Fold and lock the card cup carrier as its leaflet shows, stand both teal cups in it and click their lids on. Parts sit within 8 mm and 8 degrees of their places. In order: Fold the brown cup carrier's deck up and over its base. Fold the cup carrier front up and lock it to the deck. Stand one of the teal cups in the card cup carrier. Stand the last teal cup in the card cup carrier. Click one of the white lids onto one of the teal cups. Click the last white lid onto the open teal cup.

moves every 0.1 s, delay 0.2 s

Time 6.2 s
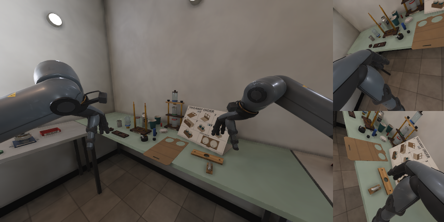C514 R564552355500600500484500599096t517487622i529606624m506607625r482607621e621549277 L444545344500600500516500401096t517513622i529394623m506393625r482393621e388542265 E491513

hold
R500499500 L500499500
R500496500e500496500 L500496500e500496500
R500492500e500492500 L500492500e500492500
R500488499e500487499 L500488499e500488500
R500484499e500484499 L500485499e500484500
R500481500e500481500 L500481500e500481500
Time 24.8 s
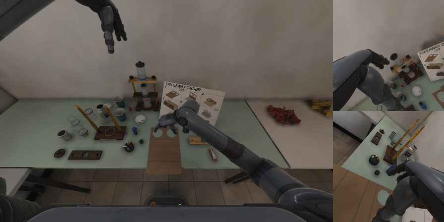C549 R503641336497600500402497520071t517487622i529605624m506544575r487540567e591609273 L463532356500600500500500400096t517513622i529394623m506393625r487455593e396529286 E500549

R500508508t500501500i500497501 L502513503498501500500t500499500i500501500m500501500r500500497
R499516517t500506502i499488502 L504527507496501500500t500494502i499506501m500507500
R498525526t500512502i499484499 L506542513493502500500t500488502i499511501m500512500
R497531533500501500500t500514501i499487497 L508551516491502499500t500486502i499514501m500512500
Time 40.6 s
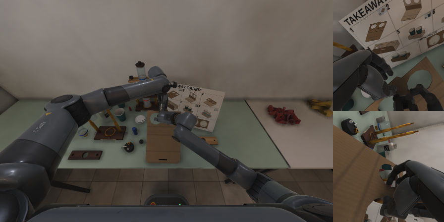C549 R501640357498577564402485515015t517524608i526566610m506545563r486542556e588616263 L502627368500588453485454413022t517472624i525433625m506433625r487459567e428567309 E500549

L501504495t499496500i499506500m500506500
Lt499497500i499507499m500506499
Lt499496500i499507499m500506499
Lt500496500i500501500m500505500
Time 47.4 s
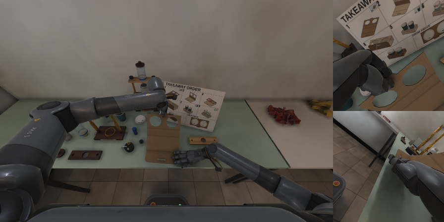C549 R540691308480598501402480503030t558603574i533643597m506656598r478647593e613602247 L501630357498594465482465408000t517459623i524446624m506447624r486458557e418570304 E500549

Ri500498502 L498481455518501499500e476501483
Ri500499500r500497503 L499487459517501500500e484506486
R502503499m500496504r500498503 L500494466516500500500e489508489
Rm500496505 L500498475515500499500
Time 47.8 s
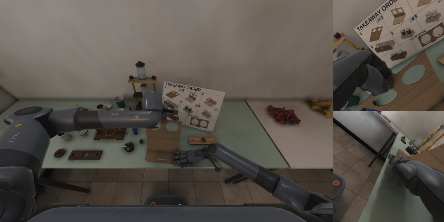C549 R540691308480598501402480503029t558603574i533643596m506655599r478644597e613602247 L500623342499599489482489402000t516459623i524446624m506447624r486458557e407569298 E500549

Ri500499501m500495506 L500501482515500499500
Ri500500501m500494506r500497504 L500508491515500500500
Rm500495506 L501515499515500500500
Ri500499502m500494506r500497503 L501523506515500500500
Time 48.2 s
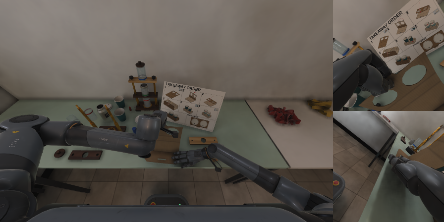C549 R540691308480598501402480503030t558603574i533643595m506655599r478644597e613602247 L500621331501599514482514403000t516459623i524446624m506447624r486458557e403573293 E500549

Ri500499501m500494507r500497503 L502528508516500500500e506517496
L502528508515501500500
R502501499m500494507r500498502 L501526508513501500500
R501490499m500493507 L501521506510500500500
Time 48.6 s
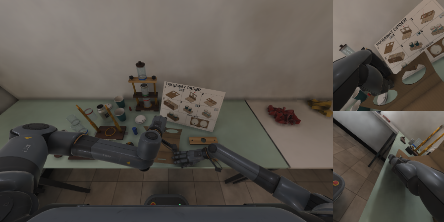C549 R540691308479598502402479503029t558603574i533643596m506654600r478643598e613602247 L500628333502593537483537409000t516459623i524446624m506447624r486458557e404580291 E500549

R500478501499500498500r500499501 L501516504509500501500
R501472511r500501499 L500516503508500501500
R505474520m500503497r500502498 L499519503507500500500e506509499
R506485528m500505495r500502498 L499525503506500500500e508510499
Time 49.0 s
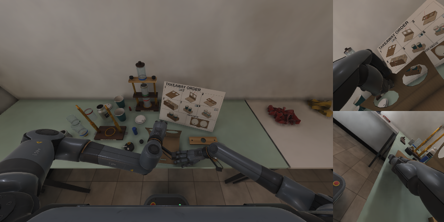C549 R540687308480598501402480503026t558603574i533643597m506648606r478642600e615600246 L501636335502585552482551416000t516459623i524446624m506447624r486458557e407586289 E500549

R507497530m500505495 L500527503507500500500e510513498
R504506525 L500528501506500500500e510514497
R502511517 L500526500505500500500e509513497
R501511510 L499524499
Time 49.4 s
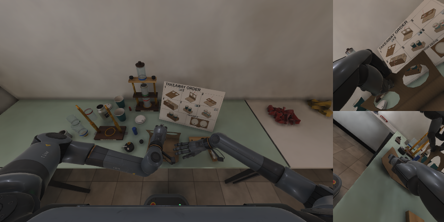C549 R542680319481598501402481503028t558603574i533643597m506652602r478644598e615599252 L500645337502580561483560422000t516459623i524446624m506447624r486458557e410590288 E500549

R500509506 L500518501
L499510501
hold
R500500500
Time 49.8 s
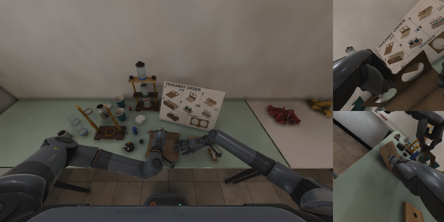C549 R543684324481598500402481503028t558603574i533643597m506653601r478644597e611601256 L500653337503576565483564425000t517459622i524446625m506447624r486458557e413595287 E500549

hold
L500501501
R500501501
R500507503500503500500
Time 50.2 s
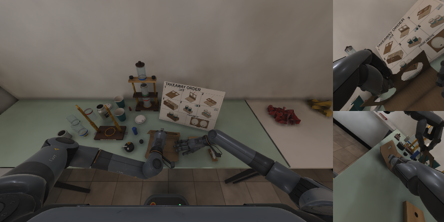C549 R543685324481598501402481503028t558603574i533643597m506653601r478644597e611601257 L500654337503577564483564425000t517459623i524446625m506447624r486458557e413595287 E500549

R500515504500505500500
R502519503500504499500
R503520501 L499502500
R504516501 L499510497
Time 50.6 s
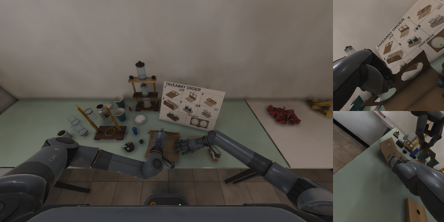C549 R543688325481598501402481507028t558603574i533643597m506653601r478644597e610603256 L500654337503577564483564425000t517459623i524446625m506447624r486458557e413595287 E500549

R504514499r500499500 L499519493
R503512499 L499519494
Rr500497504 L499514496
Rr500498503 L499504494e500500500
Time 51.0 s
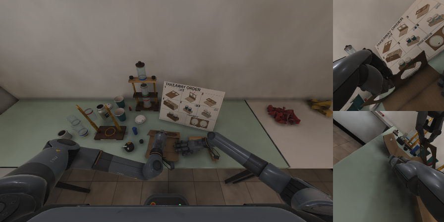C549 R544693326479598503403479508032t558603574i534646592m506658595r478647593e607605257 L500658336503576565483564425000t517460623i524446624m506447624r486458557e414597286 E500549

Rm500494508r500497504 L499495488
Ri499495506m500493509r501495506 L498491480
Ri499494507m500492510r501494507 L497492474
Ri499494507m500491511 L497497476
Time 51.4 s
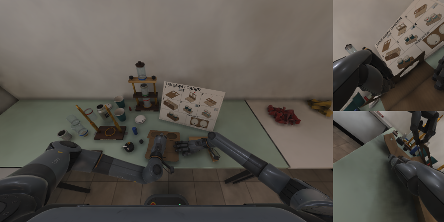C549 R544694326478597503403477508033t558603574i534647591m506658594r478648592e607606257 L500659332503576565483564426000t517461623i524446624m506447624r486458557e414598285 E500549

Ri499492509m500491511r501494507 L498501482e498502496
Ri499492509m500490512 Lt503474488i499513494m500510495
Ri499492509m500489513r501494507 L500502502
Ri499494508m500488513r501494507 L501502511
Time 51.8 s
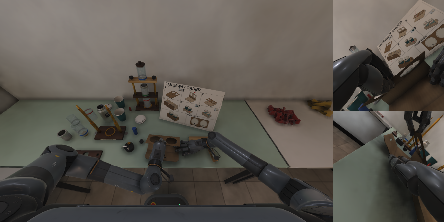C549 R543693326477597503403477508032t558603574i534645593m506657596r478647594e607606257 L499657323503576565483564425000t517461623i524446624m506447624r486458557e412599282 E500549

Ri499494508m500488513r501494507 L501503516
Ri499492509m500488513r501493508 L501504512
Rm500487514 L500504506
Rm500486514
